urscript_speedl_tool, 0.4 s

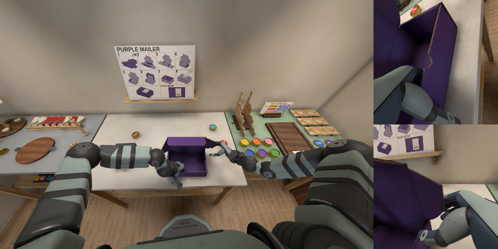R 134 608 351, -83 55 11, 9 -6 99, 42, tips 13 13 104, 17 68 105, 3 67 105, -11 66 102. L -48 701 246, -13 98 -18, -56 -22 -80, 75, tips 12 5 104, 17 -84 105, 3 -80 105, -11 -84 102. Base. Camera 724, 0 75 66, 100 0 0

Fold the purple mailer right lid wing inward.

speedl(in_tool([0.011, -0.052, -0.001, -0.10, 0.00, 0.00]), a=5) # right
rq_move(130) # right
set_thumb([0.000, 0.000, 0.000]) # right
set_index([-0.002, -0.004, -0.001]) # right
set_middle([0.000, -0.006, 0.001]) # right
set_ring([0.000, 0.000, 0.000]) # right
speedl(in_tool([-0.001, 0.000, 0.000, 0.00, 0.00, 0.00]), a=5) # left
rq_move(1) # left
set_thumb([0.000, 0.000, 0.000]) # left
set_index([0.003, 0.001, 0.000]) # left
set_middle([0.000, -0.007, -0.002]) # left
set_ring([0.000, 0.000, 0.000]) # left
set_base([0.000, 0.000, 0.000])
